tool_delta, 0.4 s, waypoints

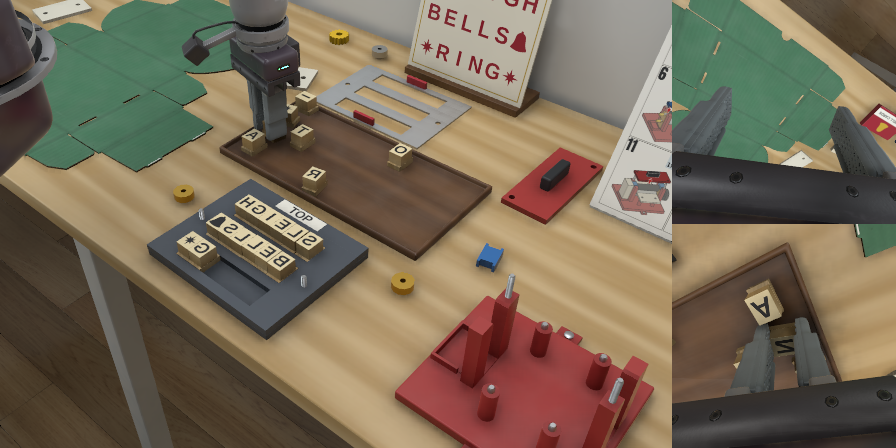R -96 567 853, 1 100 -1, -58 1 82, 23. L -504 344 932, 0 100 0, -95 0 30, 94. Base. Camera 1396, -1 66 75, 100 1 0

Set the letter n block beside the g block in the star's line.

R507492469499501493477 L500500500500500500500 B500500500
